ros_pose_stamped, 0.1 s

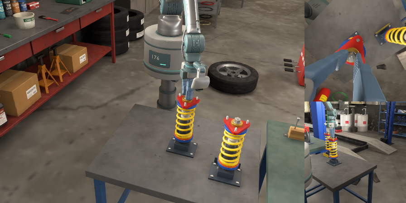R 559 356 312, 0 1 -100, 70 71 0, 21. Base. Camera 1631 729 972, -76 -39 -53, -48 88 3
pose: {position: {x: 0.5594, y: 0.3561, z: 0.3121}, orientation: {x: -0.378, y: -0.926, z: -0.002, w: 0.003}}
gripper: {position: 0.0205}
base: {forward: 0.0000, left: 0.0000, turn_left: 0.000}

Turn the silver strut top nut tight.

pose: {position: {x: 0.5607, y: 0.3516, z: 0.3095}, orientation: {x: -0.514, y: -0.857, z: 0.003, w: 0.003}}
gripper: {position: 0.0000}
base: {forward: 0.0000, left: -0.0001, turn_left: 0.000}
